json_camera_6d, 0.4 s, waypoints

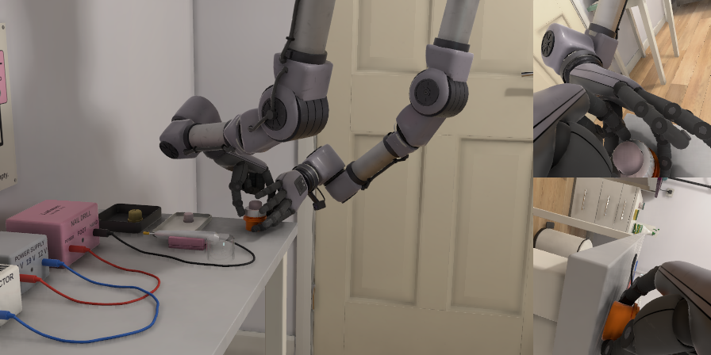R -27 86 1528, -90 43 -5, 14 19 -97, 68, tips 20 36 125, 24 86 126, 5 153 102, -20 145 97, -43 116 92. L -25 62 1514, 12 99 6, -81 13 -58, 32, tips 14 -14 124, 23 -78 126, 5 -44 64, -12 -42 57, -28 -39 52. Base. Camera 455, 0 -97 -23
{"right": {"position": [-0.027, 0.086, 1.528], "rotation": [0.408, 0.883, 0.232, 0.143, 0.190, -0.971], "gripper": 0.068, "thumb": [0.020, 0.036, 0.125], "index": [0.024, 0.086, 0.126], "middle": [0.005, 0.153, 0.102], "ring": [-0.020, 0.145, 0.097], "little": [-0.043, 0.116, 0.092]}, "left": {"position": [-0.025, 0.062, 1.514], "rotation": [0.581, -0.022, -0.813, -0.805, 0.126, -0.579], "gripper": 0.032, "thumb": [0.014, -0.014, 0.124], "index": [0.023, -0.078, 0.126], "middle": [0.005, -0.044, 0.064], "ring": [-0.012, -0.042, 0.057], "little": [-0.028, -0.039, 0.052]}, "base": [0.000, 0.000, 0.000]}

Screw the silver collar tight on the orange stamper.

{"right": {"position": [-0.027, 0.087, 1.528], "rotation": [0.409, 0.882, 0.233, 0.143, 0.190, -0.971], "gripper": 0.053, "thumb": [0.022, 0.055, 0.119], "index": [0.022, 0.066, 0.124], "middle": [0.005, 0.152, 0.102], "ring": [-0.020, 0.145, 0.097], "little": [-0.043, 0.117, 0.091]}, "left": {"position": [-0.027, 0.063, 1.511], "rotation": [0.978, -0.204, -0.034, 0.015, 0.231, -0.973], "gripper": 0.032, "thumb": [0.014, -0.014, 0.124], "index": [0.023, -0.078, 0.126], "middle": [0.005, -0.044, 0.073], "ring": [-0.011, -0.040, 0.065], "little": [-0.027, -0.038, 0.059]}, "base": [0.000, 0.000, 0.000]}
